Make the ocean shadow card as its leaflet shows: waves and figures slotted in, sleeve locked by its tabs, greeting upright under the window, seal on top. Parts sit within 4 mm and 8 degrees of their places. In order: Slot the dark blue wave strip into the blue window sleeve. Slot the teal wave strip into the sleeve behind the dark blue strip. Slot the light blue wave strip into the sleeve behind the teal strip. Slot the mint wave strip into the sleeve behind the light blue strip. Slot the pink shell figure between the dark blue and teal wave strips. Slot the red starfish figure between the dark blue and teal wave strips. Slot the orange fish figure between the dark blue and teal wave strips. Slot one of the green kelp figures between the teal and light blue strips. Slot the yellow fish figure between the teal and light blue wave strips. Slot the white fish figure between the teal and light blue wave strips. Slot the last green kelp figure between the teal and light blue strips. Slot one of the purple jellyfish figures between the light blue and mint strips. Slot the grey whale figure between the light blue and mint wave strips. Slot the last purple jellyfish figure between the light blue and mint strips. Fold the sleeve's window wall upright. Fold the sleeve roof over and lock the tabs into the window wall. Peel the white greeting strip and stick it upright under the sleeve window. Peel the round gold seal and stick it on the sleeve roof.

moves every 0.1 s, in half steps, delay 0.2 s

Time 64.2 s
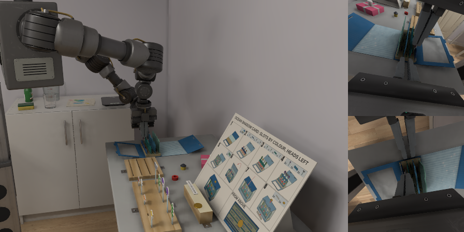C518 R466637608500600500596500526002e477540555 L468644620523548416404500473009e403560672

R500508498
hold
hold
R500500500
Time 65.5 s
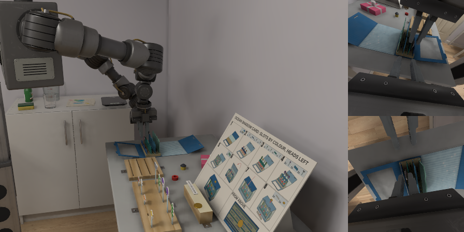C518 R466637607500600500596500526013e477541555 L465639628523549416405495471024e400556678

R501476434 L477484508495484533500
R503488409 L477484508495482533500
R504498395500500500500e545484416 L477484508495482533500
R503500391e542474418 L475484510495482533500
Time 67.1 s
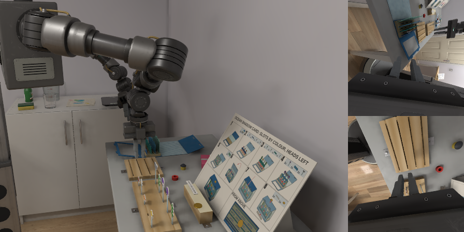C518 R469629530500600500597500525013e495532485 L444625638516556419472423442024e383540697

R504530423500500500500 L475484510495482533500
R502536450 L475484510495482533500
R502534476 L475484510495484533500
R501528492 L477486510494484531500
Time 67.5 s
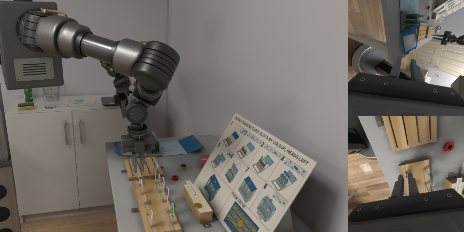C518 R470634511500600500597500525013e488533462 L439621640514556418498418443024e379537700

R500516500 L479486508496484528500
R500506502 L479488508496486526500
L484488505496490520500
L490492503497494512500
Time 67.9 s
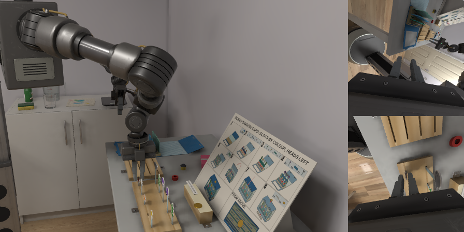C518 R470639509500600500597500525013e486536459 L434618642511556418523418447024e374536702

L496496500500496506500
L498500500
L500500500500500500500
hold
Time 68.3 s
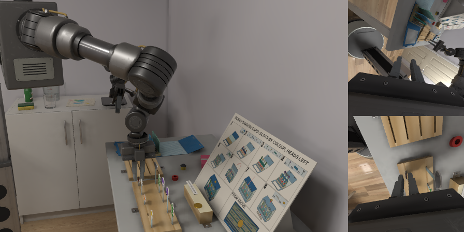C518 R470639509500600500597500525013e486536460 L432617642510556418532420449024e373535703

hold
R498500500500500500487
hold
hold
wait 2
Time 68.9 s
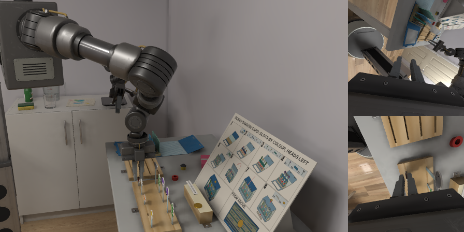C518 R470639509500600500597500525003e486536460 L432617642510556418532420449024e373535703

hold
R500488500
R500470500
R498454502
R499450508
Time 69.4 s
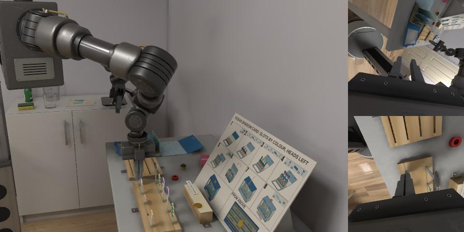C518 R470638509500600500597500525002e486536460 L432617642510556418532420449024e373535703

R500456530
R501464562e536478571
R499470590
R500478606
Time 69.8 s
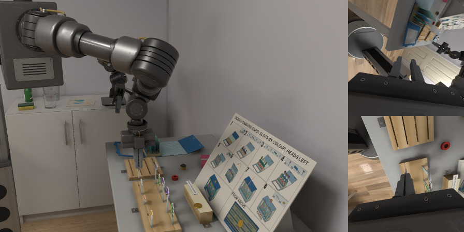C518 R470628513500600500597500525002e487531461 L432617642510556418532420449024e373535703

R499484614
R497490615
R497492615
R499496612502498500500
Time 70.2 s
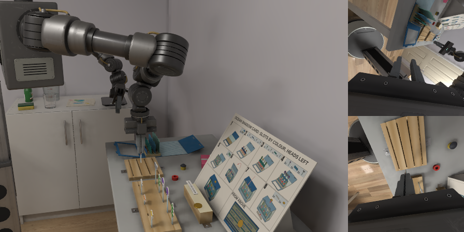C518 R470624536500600500597500525002e495529484 L432617642510556418532420449024e373535703

R499498614e497496611
R499502614
R499504614
R497508613
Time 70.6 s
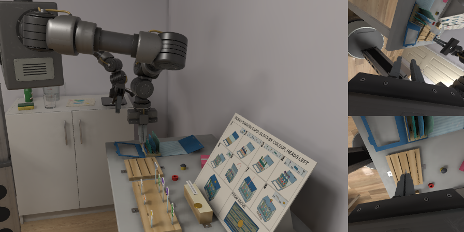C518 R470623559500600500596500526002e497529508 L432617642510556418532420449024e373535703

R499512610
R499518608
R500528596
R498538576
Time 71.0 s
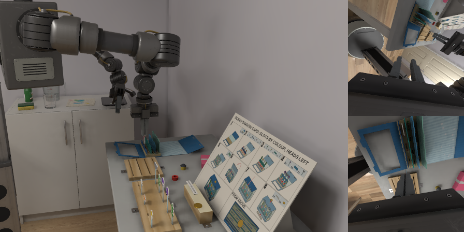C518 R469625583500600500596500526002e492531530 L432617642510556418532420449024e373535703

R500540548e472522548
R500536522
R500526504
hold
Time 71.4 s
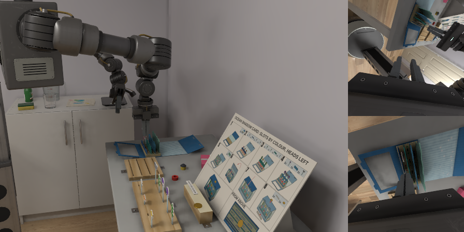C518 R469633597500600500596500526002e485535545 L432617642510556418532420449024e373535703

R502502498500498500500
R500500500
hold
hold
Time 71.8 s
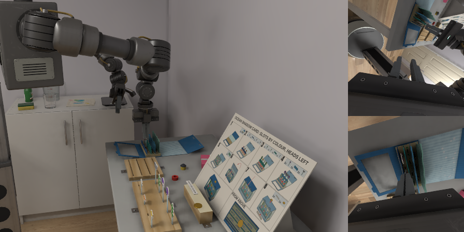C518 R469635597500600500596500527002e484537545 L432617642510556418532420449024e373535703

R500504498
R502508498
R502510498
R500510500
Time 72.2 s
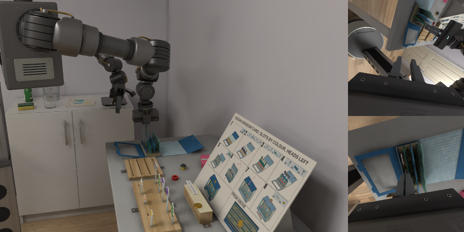C518 R469636597500600500596500527002e484538546 L432617642510556418532420449024e373535703

R498510500
R498508498
R500508498
R500508498
